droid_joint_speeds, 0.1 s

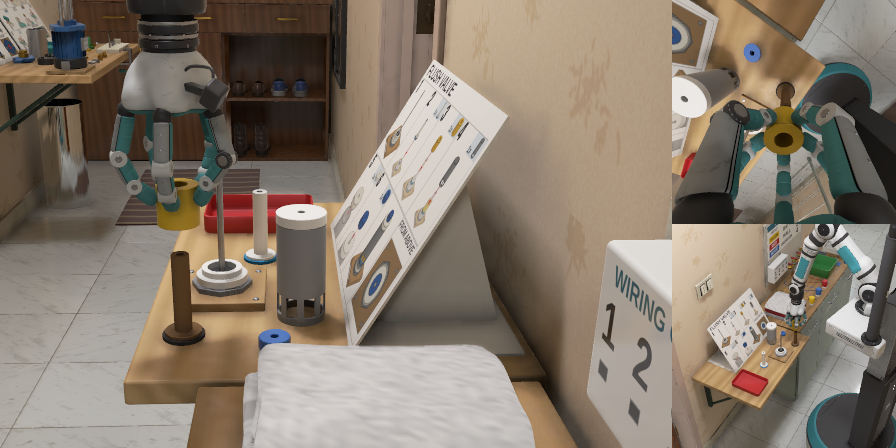R joints -11 39 126 0 15 -160, 453 78 910, 0 0 -100, -99 16 0, 39, tips 0 -28 146, 26 -8 146, 16 22 145, -17 23 146, -26 -9 145. Torso joints 823. Camera 758 -690 1157, -16 93 -33, 98 18 2

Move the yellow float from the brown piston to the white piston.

[-0.41, -0.35, 0.03, 0.00, 0.32, 0.41, 0.84, 0.000, 0.000, 0.000, 0.000, 0.000, 0.000, -0.001, -0.009, 0.000, 0.000, 0.000, 0.000, 0.000, 0.000, 0.000, -0.001]
